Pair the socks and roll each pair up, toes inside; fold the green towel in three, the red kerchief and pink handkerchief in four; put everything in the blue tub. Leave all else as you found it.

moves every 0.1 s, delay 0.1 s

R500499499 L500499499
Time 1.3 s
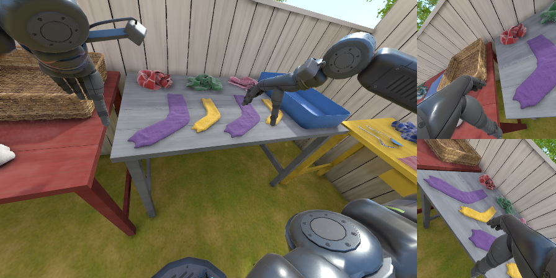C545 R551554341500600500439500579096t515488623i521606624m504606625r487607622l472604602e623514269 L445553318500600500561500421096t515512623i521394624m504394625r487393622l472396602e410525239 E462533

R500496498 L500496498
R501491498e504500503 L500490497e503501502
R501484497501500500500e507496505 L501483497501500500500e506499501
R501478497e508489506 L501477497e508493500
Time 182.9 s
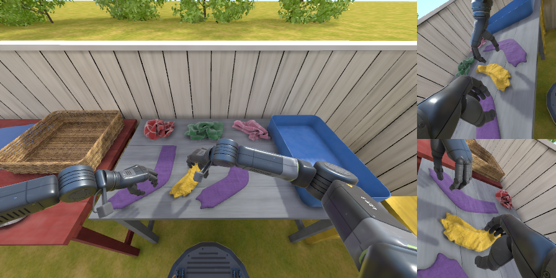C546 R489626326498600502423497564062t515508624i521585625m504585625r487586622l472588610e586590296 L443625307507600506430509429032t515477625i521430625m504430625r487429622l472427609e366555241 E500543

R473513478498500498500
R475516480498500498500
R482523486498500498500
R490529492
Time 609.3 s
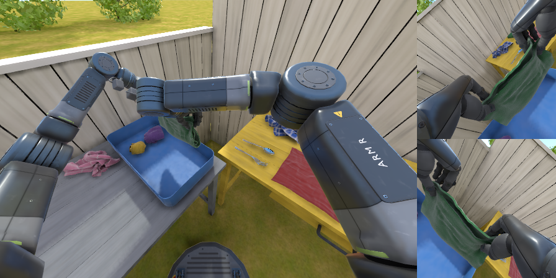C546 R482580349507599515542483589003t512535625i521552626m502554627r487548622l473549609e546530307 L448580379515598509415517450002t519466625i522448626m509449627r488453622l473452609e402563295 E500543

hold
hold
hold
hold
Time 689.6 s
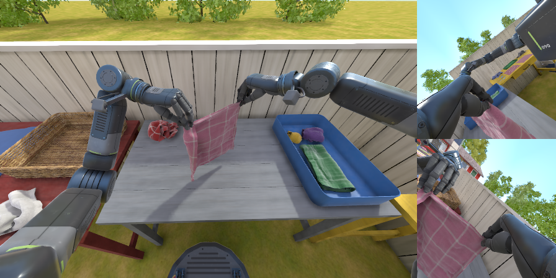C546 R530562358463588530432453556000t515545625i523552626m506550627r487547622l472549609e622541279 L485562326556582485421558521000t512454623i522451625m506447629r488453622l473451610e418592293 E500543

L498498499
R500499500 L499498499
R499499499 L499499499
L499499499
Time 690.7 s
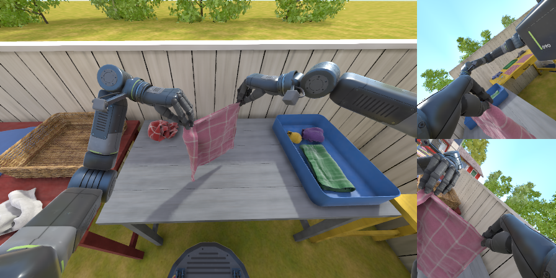C546 R530562357463588530432453556000t515545625i523551626m506550627r487547622l472549609e622541279 L485562326556582485421558521000t512454623i522451625m506447629r488453622l473451610e419592293 E500543

R505499484 L505499484
R507499479 L507499480500499500500
R507500478 L507500478
R506499477499500500500 L507500477
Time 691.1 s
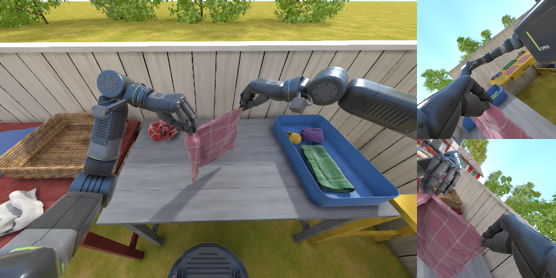C546 R532563351464588530432453556000t515545625i523551626m506550627r487547622l472549609e625541275 L488563320556582486421558520000t512454623i522451625m506447629r488453622l473451610e418595291 E500543

R506500478499500499500 L507500478
R506501477 L506501478
R505502477 L506502479
R504503477 L506503478
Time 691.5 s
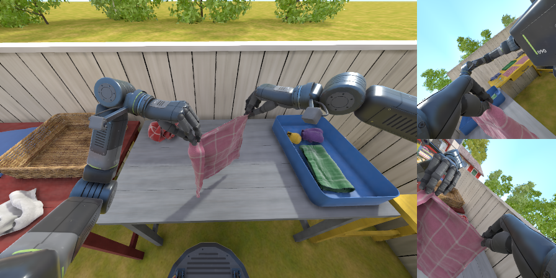C546 R535564342464589529431454556000t515545625i523551626m506550627r487547622l472549609e630542268 L491564311556582486421558520000t512454623i522451625m506447629r488453622l473451610e418598289 E500543

R504504477499499499500 L506504478
R503506478 L505506480
R502510482499500499500 L503510484
R500514487498500498500 L501514488
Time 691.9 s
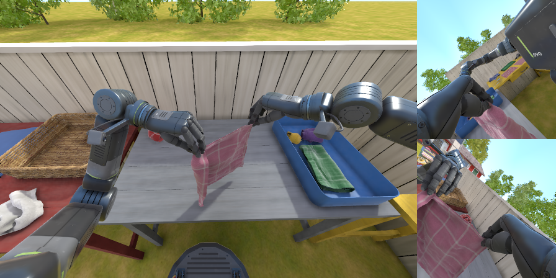C546 R537567333465589529431455556000t515545625i523551626m506550627r487547622l472549609e633544261 L494567303556582486421557520000t512454623i522451625m506447629r488453622l473451610e417602285 E500543

R496517497 L498517497500499501500
R492518506499500498500 L494518506
R491517512499500499500e494499515 L491517511
R491516513499500499500e492498516 L490516512
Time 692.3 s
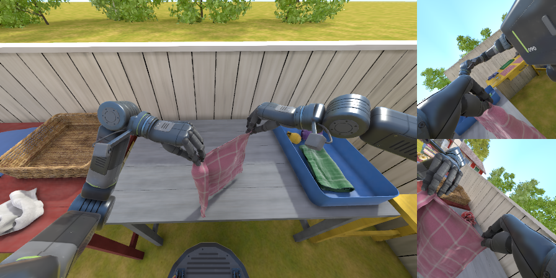C546 R536573333467590527430457557000t515545625i523552626m506550627r487547622l472549609e633546262 L494573303555582486420557519000t512454623i522451625m506447629r488453622l473451610e416606281 E500543

R490515512499500499500 L490516512501500501500
R490516511499500498500 L490516512
R491516511499500498500 L490517511
R491516511499500498500 L491516511500500501500
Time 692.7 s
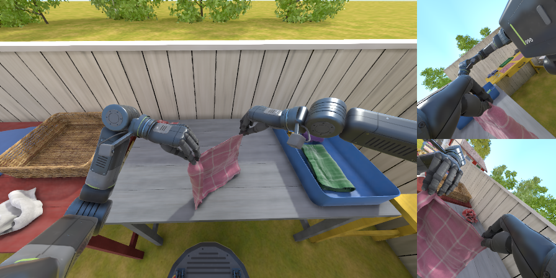C546 R532581338469592525429460558000t515545625i523552626m506550627r487547622l472549609e630545268 L489580308554583487420556520000t512454623i522451625m506447629r488453622l473451610e414608278 E500543

R490516511499500498500 L491516511500500502500
R491515511499500498500 L491515510
R495509507 L494510506
R498503502
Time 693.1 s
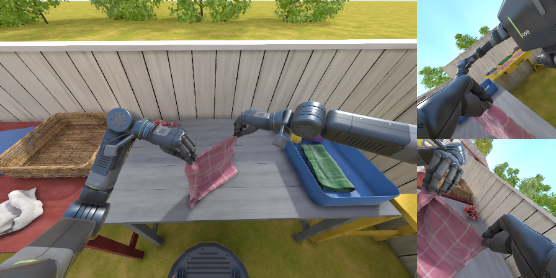C546 R529588343471593523428463559000t515545625i523552626m506550627r487547622l472549609e626546275 L486587313553584486419555520000t512454623i522451625m506447629r488453622l473451610e413609276 E500543

hold
R500498498
hold
L499499500
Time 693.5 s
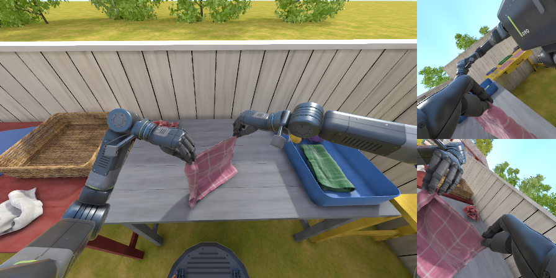C546 R529588343471593524428463559000t515545625i523552626m506550627r487547622l472549609e625547276 L486588313553584487419555520000t512454623i522451625m506447629r488453622l473451610e413609275 E500543

hold
R497503503 L497503503501500501500
R493509507499500499500 L494510507
R490514511498500498500 L492515511501501501500
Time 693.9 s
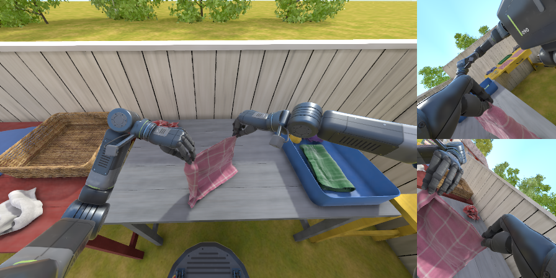C546 R528589344471593524428463559000t515545625i523552626m506550627r487547622l472549609e625547276 L485589314552584487418554520000t512454623i522451625m506447629r488453622l473451610e413609276 E500543

R490516512498500498500 L491517512
R490516512499500498500e487501516 L490516512500500501500
R491516512499500498500 L490516512500499502500
R491515512499500498500 L491515512501500502500
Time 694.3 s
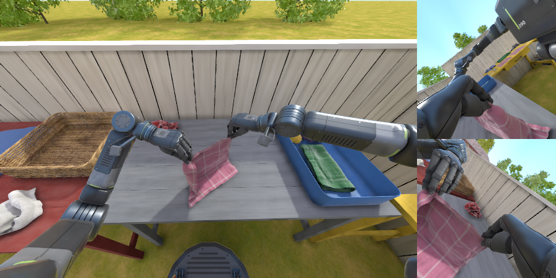C546 R524596349474594521427467560000t515546625i523552626m506551627r487547622l472549609e620548282 L481596319551585487418553521000t512454623i522451625m506447629r488453622l473451610e413609275 E500543

R491515511499500498500 L491515511
R490515512499500498500 L491515511501500501500
R490515512499500498500 L491516512
R490515512499500498500 L491515512500500502500
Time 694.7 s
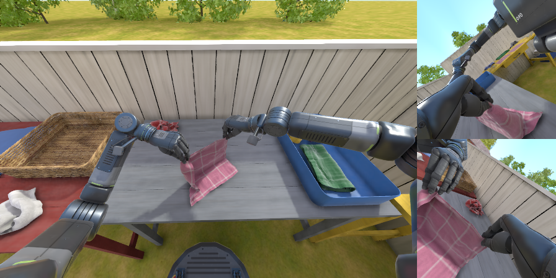C546 R520603355476595519426470560000t515546625i523552626m506551627r487547622l472549609e615550288 L478603324550586488417551522000t512454623i522451625m506447629r488453622l473451610e412608275 E500543

R491515512499500498500 L491515512500500502500
R491515512499500498500 L491515512
R491515512499500498500 L491515512501500501500
R490515512499500498500 L491515512501500502500
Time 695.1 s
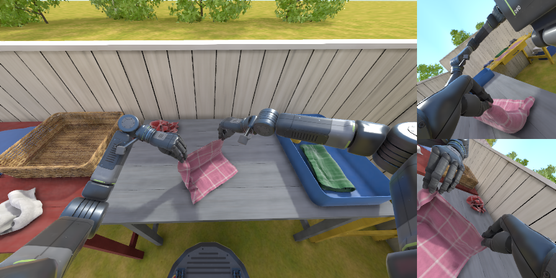C546 R516610360479596517425473561000t515546625i523552626m506551627r487547622l472549609e608552294 L474610330548587488416550521000t512454623i522451625m506447629r488453622l473451610e412608276 E500543

R490515512499500498500 L491515512
R491515512 L491515512501499502500
R491515512499500499500 L491515512
R491515512498500498500e481504511 L491515512501500502500
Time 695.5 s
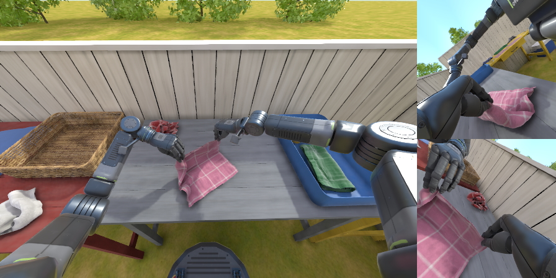C546 R512617365481597515425476561000t515546625i523552626m506551627r487547622l472549609e602555298 L470617335546588489415547522000t512454623i522451625m506447629r488453622l473451610e413606278 E500543

R491515512 L491515512
R490514513499500498500 L491515512500500502500
R490515513499500498500 L490515512
R491514513 L490514512501500502500
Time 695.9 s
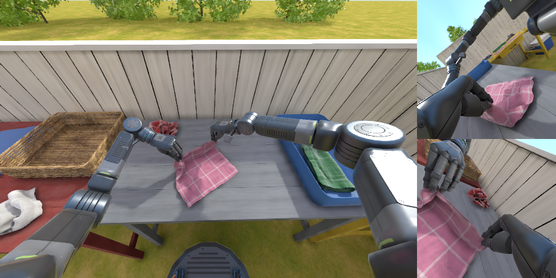C546 R508623371484598513424480562000t515546625i523552626m506551627r487547622l472549609e594558302 L466624341544589489414546522000t512454623i522451625m506447629r488453622l473451610e414604280 E500543

R491514512499500498500 L491514512
R492512510 L493512510
R494509508 L494509508501500501500
R497505505500500499500 L496505505
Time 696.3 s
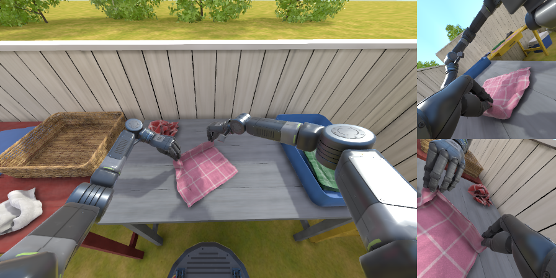C546 R505630375486598511424482562000t515546625i523552626m506551627r487547622l472549609e586563305 L462630346543590489413545522000t512454623i522451625m506447629r488453622l473451610e416602284 E500543

L499501501500499501500
hold
hold
R500499499
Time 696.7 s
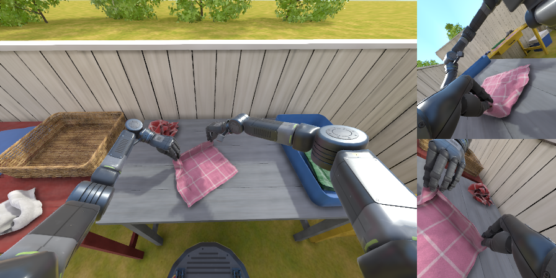C546 R504631377487599511424483562000t515546625i523552626m506551627r487547622l472549609e583564306 L462631347542590490413544522000t512454623i522451625m506447629r488453622l473451610e416601285 E500543

R499501502 L499501501
R497504504499500499500 L497502504
R494507507 L495504508500500501500
R493509510499500499500 L493506510
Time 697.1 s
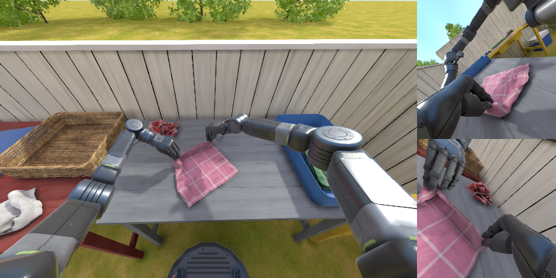C546 R503632378487599510423484562000t515546625i523552626m506551627r487547622l472549609e582565306 L461632348542590490413544522000t512454623i522451625m506447629r488453622l473451610e416600286 E500543

R492510511499500498500 L492507510500501502500
R492511512499500498500 L492506511
R492510512499500498500 L493506511501500502500
R493510510499500498500 L493506510
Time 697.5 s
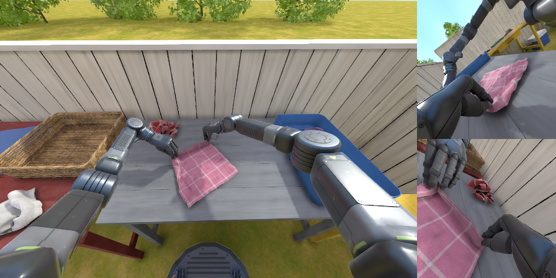C546 R500636383489599509423486562000t515546625i523552626m506551627r487547622l472549609e573570307 L458635352541591489412542523000t512454623i522451625m506447629r488453622l473451610e419595291 E500543

R494507508499500498500 L495504508
R496505506 L496503506
R498502503 L498501502
hold
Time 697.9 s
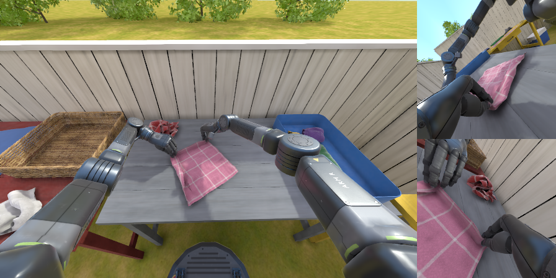C546 R497640387492599506423489563000t515546625i523552626m506551627r487547622l472549609e563573307 L455638356540591490412541523000t512454623i522451625m506447629r488453622l473451610e423588297 E500543

hold
L501498498500500501500
hold
hold
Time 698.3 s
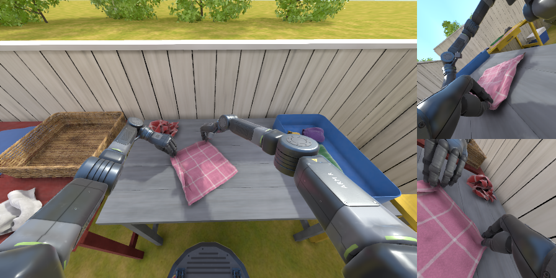C546 R497641387492599507423489563000t515546625i523552626m506551627r487547622l472549609e562574307 L455637357539591490412541523000t512454623i522451625m506447629r488453622l473451610e423587297 E500543

hold
R502498498
hold
L502498498
hold
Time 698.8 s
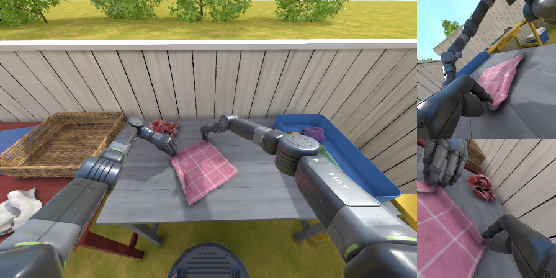C546 R497640387492599507423489563000t515546625i523552626m506551627r487547622l472549609e562574307 L455637357539591490412541523000t512454623i522451625m506447629r488453622l473451610e423587297 E500543

hold
hold
hold
L499498498m499515492
